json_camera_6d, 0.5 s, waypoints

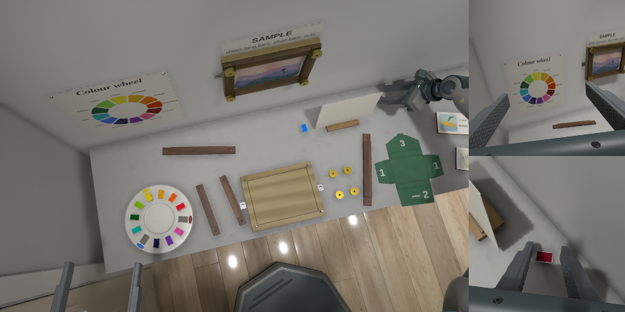R 528 -218 1245, -44 -9 89, 57 -80 20, 45. L -260 224 696, 2 -90 44, 100 0 -6, 128. Base. Camera 2000, 0 -24 -97
{"right": {"position": [0.528, -0.218, 1.245], "rotation": [-0.697, -0.596, -0.399, 0.567, -0.799, 0.202], "gripper": 0.045}, "left": {"position": [-0.260, 0.224, 0.696], "rotation": [-0.053, -0.440, -0.897, 0.998, -0.003, -0.057], "gripper": 0.128}, "base": [0.000, 0.000, 0.000]}

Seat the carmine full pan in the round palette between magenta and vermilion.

{"right": {"position": [0.526, -0.216, 1.244], "rotation": [-0.702, -0.589, -0.401, 0.562, -0.803, 0.197], "gripper": 0.046}, "left": {"position": [-0.259, 0.224, 0.696], "rotation": [-0.053, -0.438, -0.897, 0.998, -0.003, -0.058], "gripper": 0.128}, "base": [0.001, 0.000, 0.000]}
